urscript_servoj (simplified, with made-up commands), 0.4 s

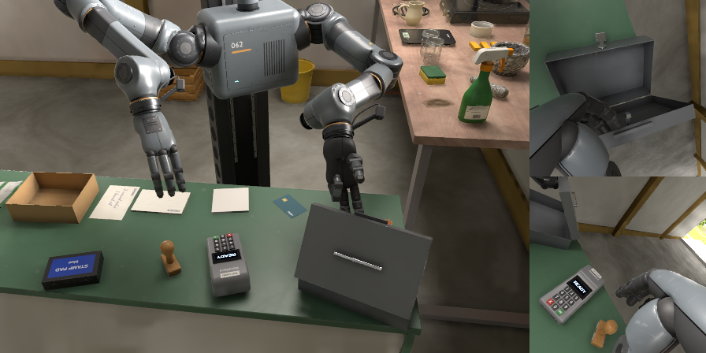R joints 22 127 -25 131 94 -38 42, 508 -367 198, 0 0 -100, 100 0 0, 96, tips 17 -13 122, 29 106 123, 6 107 125, -18 107 121. L joints 74 29 -64 82 34 -56 -123, 772 -58 224, 94 -35 4, -4 2 100, 73, tips 17 -2 124, 28 -91 125, 6 -93 125, -13 -41 67. Torso joints 563. Camera 1315 -459 766, -75 29 -60, 38 92 -3
right: servoj([0.3915, 2.2248, -0.4340, 2.2811, 1.6344, -0.6575, 0.7414])
right: rq_move(0)
right: set_thumb([0.017, -0.013, 0.122])
right: set_index([0.029, 0.106, 0.123])
right: set_middle([0.006, 0.107, 0.125])
right: set_ring([-0.018, 0.107, 0.121])
left: servoj([1.2884, 0.5044, -1.1206, 1.4303, 0.5979, -0.9812, -2.1431])
left: rq_move(61)
left: set_thumb([0.017, -0.002, 0.124])
left: set_index([0.028, -0.091, 0.125])
left: set_middle([0.006, -0.093, 0.125])
left: set_ring([-0.013, -0.041, 0.067])
set_torso([0.563])

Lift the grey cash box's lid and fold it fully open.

right: servoj([0.3918, 2.2255, -0.4349, 2.2811, 1.6352, -0.6569, 0.7409])
left: servoj([1.2890, 0.4745, -1.1312, 1.3834, 0.5652, -0.9365, -2.1348])
left: rq_move(101)
left: set_thumb([0.017, -0.014, 0.125])
left: set_index([0.028, -0.086, 0.126])
left: set_middle([0.006, -0.087, 0.125])
left: set_ring([-0.013, -0.041, 0.062])
